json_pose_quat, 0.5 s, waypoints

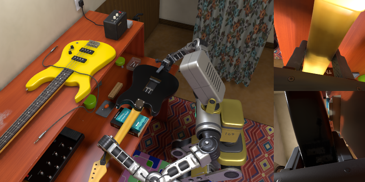R 354 -429 97, 44 90 4, 17 -4 -99, 45. L 552 190 73, 5 -34 -94, 93 -32 17, 45. Base. Camera 263 916 1368, 12 -67 -73, -99 -15 -3
{"right": {"position": [0.354, -0.429, 0.097], "rotation": [0.687, -0.685, 0.101, -0.221], "gripper": 0.045}, "left": {"position": [0.552, 0.190, 0.073], "rotation": [0.156, 0.808, 0.563, -0.076], "gripper": 0.045}, "base": [0.000, 0.000, 0.000]}

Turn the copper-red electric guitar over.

{"right": {"position": [0.348, -0.427, 0.085], "rotation": [0.694, -0.682, 0.164, -0.162], "gripper": 0.035}, "left": {"position": [0.542, 0.193, 0.074], "rotation": [0.089, 0.805, 0.575, -0.118], "gripper": 0.035}}
